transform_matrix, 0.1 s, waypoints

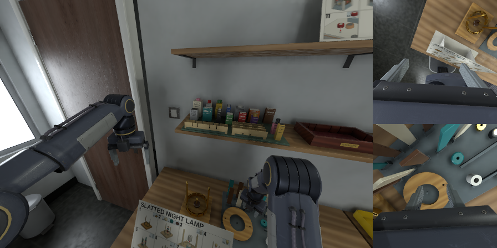R 470 -374 882, 10 -12 -99, -78 -63 0, 49. L 457 185 1260, 0 0 -100, 0 -100 0, 110. Base. Camera 65 -5 1591, 91 -5 -41, -5 -100 0
right matrix: 0.623 -0.776 0.102 0.470 -0.766 -0.631 -0.123 -0.374 0.159 -0.001 -0.987 0.882; gripper: 0.049
left matrix: 1.000 0.000 -0.002 0.457 0.000 -1.000 0.000 0.185 -0.002 0.000 -1.000 1.260; gripper: 0.110
base: 0.000 0.000 0.000

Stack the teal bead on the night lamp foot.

right matrix: 0.657 -0.746 0.107 0.458 -0.737 -0.666 -0.116 -0.401 0.158 -0.002 -0.987 0.874
left matrix: 1.000 0.000 -0.001 0.457 0.000 -1.000 0.000 0.185 -0.001 0.000 -1.000 1.260
base: 0.001 0.000 0.001
